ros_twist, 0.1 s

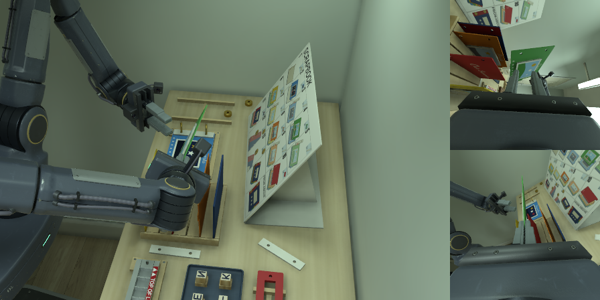R 480 171 249, -26 87 -41, 91 8 -41, 1. L 380 324 202, 87 -50 0, 0 1 100, 26. Base. Camera 784 -551 966, -21 72 -66, 95 30 2

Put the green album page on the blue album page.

right_twist: {linear: {x: -0.001, y: -0.003, z: -0.011}, angular: {x: 0.04, y: 0.67, z: -0.22}}
right_gripper: {position: 0.000}
left_twist: {linear: {x: 0.000, y: 0.000, z: 0.000}, angular: {x: 0.00, y: 0.00, z: 0.00}}
left_gripper: {position: 0.026}
cmd_vel: {linear: {x: 0.000, y: 0.000}, angular: {z: 0.00}}
